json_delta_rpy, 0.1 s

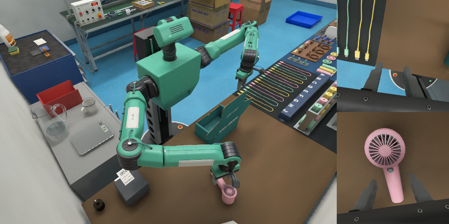R 632 -216 65, 1 0 -100, -37 -93 0, 61. L 352 319 140, 0 0 -100, 2 -100 0, 40. Base. Camera 801 -633 931, -54 43 -72, 66 75 -5

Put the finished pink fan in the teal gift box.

{"right": {"position": {"x": 0.0, "y": -0.2, "z": -10.4}}}
